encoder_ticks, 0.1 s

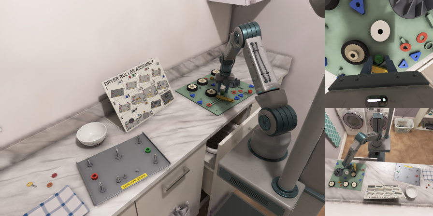R joints 26 43 -14 96 13 44 -1, 499 -322 42, -1 0 -100, -71 -70 1, 37. Torso joints 605. Base. Camera -138 802 821, 60 -55 -59, -70 -72 -4
2341,2534,1883,3137,2201,2544,2036,37,605,0,0,2048

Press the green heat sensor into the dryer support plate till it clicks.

2343,2542,1886,3138,2203,2534,2034,37,605,0,0,2048
